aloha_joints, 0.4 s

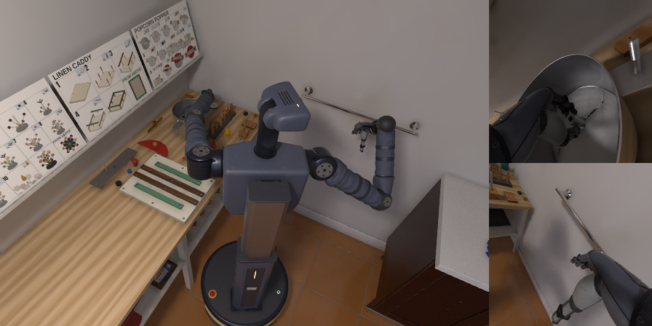R joints -21 56 65 124 77 -101 2, 330 -500 1119, 0 0 -100, 100 0 0, 96, tips 15 -12 123, 21 106 124, 4 106 125, -13 107 122, -28 104 102. L joints 78 12 -104 25 60 -78 100, 715 329 893, -3 4 -100, -23 -97 -3, 18, tips 15 -26 124, 24 -61 125, 6 -58 125, -10 -43 56, -22 -42 51. Torso joints 747. Base. Camera -671 157 2090, 66 -8 -75, -5 -100 7
[1.363, 0.203, -1.817, 0.438, 1.051, -1.366, 1.742, 0.19, 0.015, -0.026, 0.124, 0.024, -0.061, 0.125, 0.006, -0.058, 0.125, -0.010, -0.043, 0.056, -0.022, -0.042, 0.051, -0.370, 0.974, 1.137, 2.166, 1.342, -1.770, 0.043, 1.00, 0.015, -0.012, 0.123, 0.021, 0.106, 0.124, 0.004, 0.106, 0.125, -0.013, 0.107, 0.122, -0.028, 0.104, 0.102, 0.747, 0.000, 0.000, 0.000]

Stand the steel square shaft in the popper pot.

[1.363, 0.201, -1.816, 0.432, 1.051, -1.365, 1.740, 0.34, 0.014, -0.023, 0.124, 0.024, -0.070, 0.125, 0.006, -0.072, 0.125, -0.010, -0.041, 0.064, -0.021, -0.039, 0.057, -0.370, 0.974, 1.137, 2.166, 1.342, -1.770, 0.043, 1.00, 0.015, -0.012, 0.123, 0.021, 0.106, 0.124, 0.004, 0.106, 0.125, -0.013, 0.107, 0.122, -0.028, 0.104, 0.102, 0.747, 0.000, 0.000, 0.000]
